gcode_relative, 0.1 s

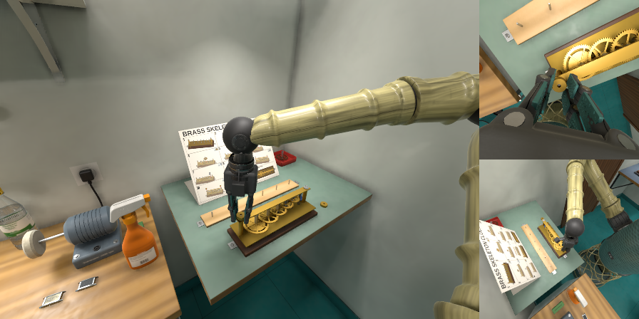R 530 -137 971, 0 0 -100, -42 -91 0, 23. Base. Camera 138 -25 1351, 86 -24 -46, -27 -96 0

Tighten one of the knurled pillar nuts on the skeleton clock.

G91 G1 X0.0 Y0.0 Z0.0 A0.0 B0.0 C-11.2 S15.5
